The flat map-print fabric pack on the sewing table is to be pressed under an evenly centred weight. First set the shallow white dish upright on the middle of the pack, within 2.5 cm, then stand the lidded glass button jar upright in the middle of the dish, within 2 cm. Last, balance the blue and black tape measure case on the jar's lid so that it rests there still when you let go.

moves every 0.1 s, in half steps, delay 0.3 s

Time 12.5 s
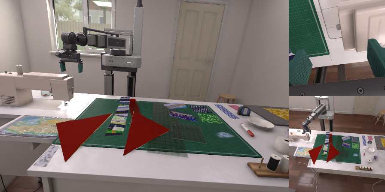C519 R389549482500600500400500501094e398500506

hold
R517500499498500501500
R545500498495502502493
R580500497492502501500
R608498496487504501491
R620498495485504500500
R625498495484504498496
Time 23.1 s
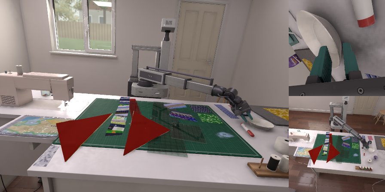C519 R670602461559575471432566533014e624566492

hold
R500498500500500500487
hold
hold
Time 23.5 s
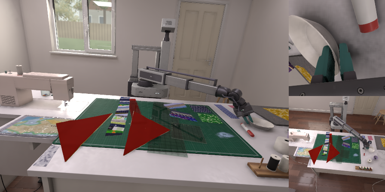C519 R670605460554580473428560535013e626566491

hold
hold
hold
hold
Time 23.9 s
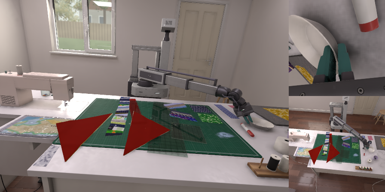C519 R670605460554580473429560535006e626566491

hold
R499496498
R499484498e499482498
R500466500e499466498
R500452500e498456501
R500450500e500450500
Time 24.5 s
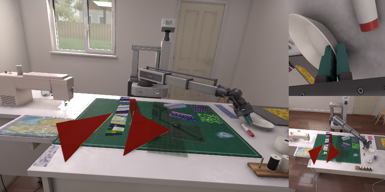C519 R670604460554580473428560535005e626566491

R500458500e500460500
R500476500e500476500
hold
hold
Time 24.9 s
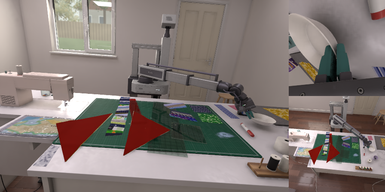C519 R670595460554580473428560535005e626558491

hold
hold
R481500521
R460500544
R436498568499502498500
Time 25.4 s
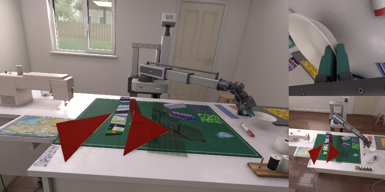C519 R670594460554580473428560535005e626555491

R423500578500504500500
R411500576500506500500
R404500569500508500500
R392500548500512500500
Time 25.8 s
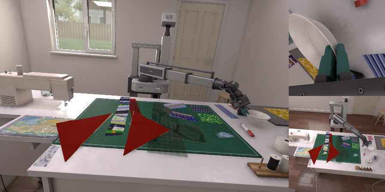C519 R664594467554580473429561535005e620555498

R383500528500516500500
R379500508500518500500
R378502497500520500500
R378502491500522500500
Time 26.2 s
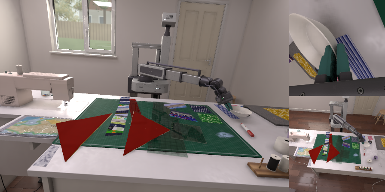C519 R645593481553579470431561539005e602555514

R377500484500522500500
R377500480500524500500
R377500478501526502500
R378500475501526502500
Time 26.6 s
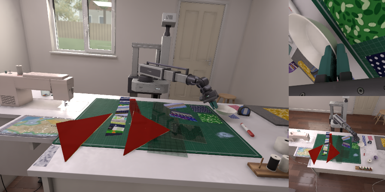C519 R618594481548579462438561549005e577555520

R379500473500526500500
R378500471500528500500
R378500471498528501500
R377500469498530501500
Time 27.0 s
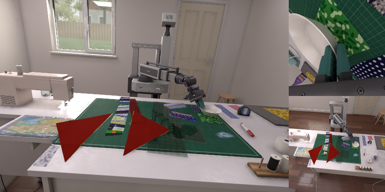C519 R594593478541579455447561559005e559555521

R378500466498530501500
R380500466500530500500
R379500464500528500500
R379500464501530502500
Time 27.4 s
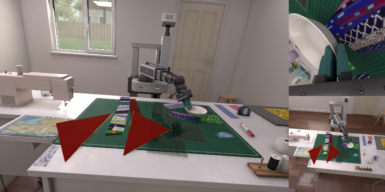C519 R570593472532579448459561568005e543555520

R377500465499530503500
R377500465499530503500
R379500464498530501500
R378500462500530500500
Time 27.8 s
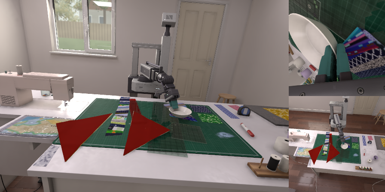C519 R546593466522579443473561575005e528555518

R376500463500530500500
R376498463500530500500
R379500464499528503500
R379500464499528503500
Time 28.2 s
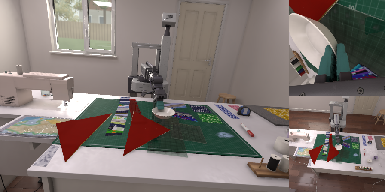C519 R523594460510579440488561578005e514555513

R379500464499528503500
R379498464498528501500
R377498465498526501500
R375500465498526501500
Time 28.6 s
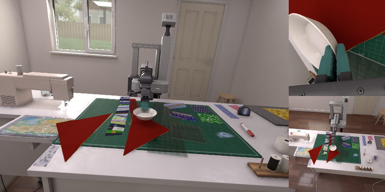C519 R502594454500580439500561580005e503555508

R377500465500526500500
R377500465500524500500
R380498466501524502500
R378498466499524503500
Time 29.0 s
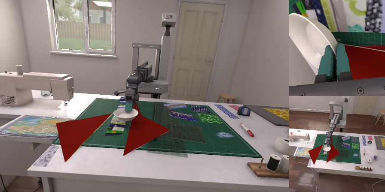C519 R475594447488579440516561578005e484555500

R378498466499522503500
R376498467498522501500
R376500467500522500500
R376500467500522500500
